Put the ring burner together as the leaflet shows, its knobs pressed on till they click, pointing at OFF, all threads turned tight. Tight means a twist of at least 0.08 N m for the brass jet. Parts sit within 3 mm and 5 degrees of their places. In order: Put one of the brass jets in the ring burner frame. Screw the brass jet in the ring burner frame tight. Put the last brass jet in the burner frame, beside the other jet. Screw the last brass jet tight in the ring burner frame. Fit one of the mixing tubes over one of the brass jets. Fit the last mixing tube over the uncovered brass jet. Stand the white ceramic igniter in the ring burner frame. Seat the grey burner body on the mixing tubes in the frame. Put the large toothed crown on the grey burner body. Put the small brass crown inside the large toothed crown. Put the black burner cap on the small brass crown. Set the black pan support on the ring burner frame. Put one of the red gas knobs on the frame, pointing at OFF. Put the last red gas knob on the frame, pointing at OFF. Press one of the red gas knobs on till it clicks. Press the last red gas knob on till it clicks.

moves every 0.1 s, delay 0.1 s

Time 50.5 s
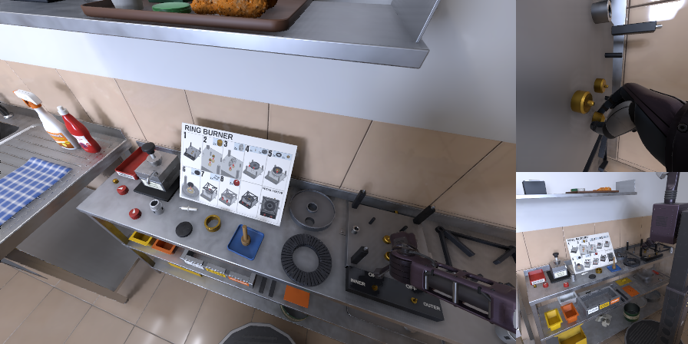C548 R616662310569572495506500600006t514527604i513554605m505538553r491536547l482535543e609584246

hold
hold
Rt500509498i501492498
Rt500503499i500497499
Rt500499500i500501500
Rt500497500i500503500
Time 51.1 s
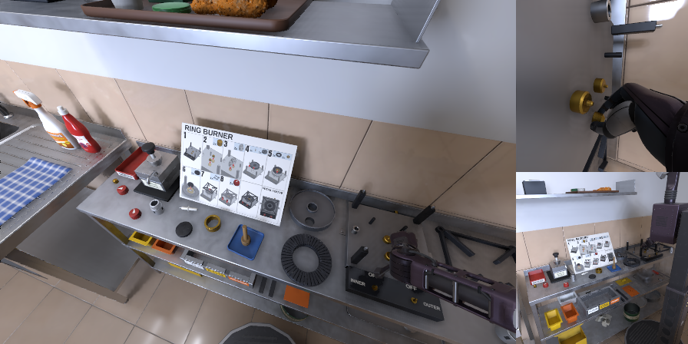C548 R617662310570572496506500600007t513526605i513554605m505538553r491536547l482535543e609583246

Rt500495500i500505500
Rt500490500i500508500m500499504r500500503l501498502
Rt500493500i500505500m500498506r500499503l500499502
Rm500499507r500498506l500498505
Rm500500505r500500504l500499503
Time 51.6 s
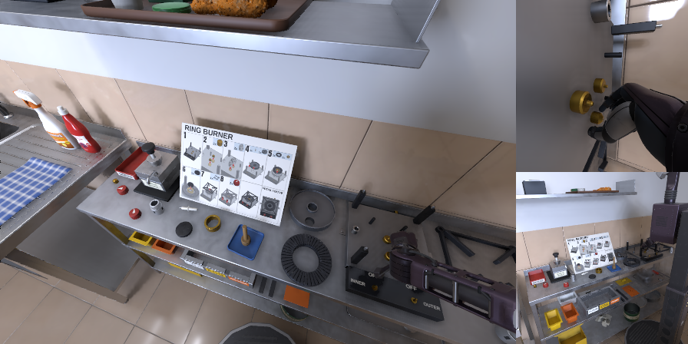C548 R617662310570572496506500600019t513517605i513562605m505536557r491535550l482534545e609584246

Rm500501504r500500503
Rr500500502l501499502
Rr500500502
Rl501500501
Rr500500501l500500501
hold
Rl500500501
R499493500
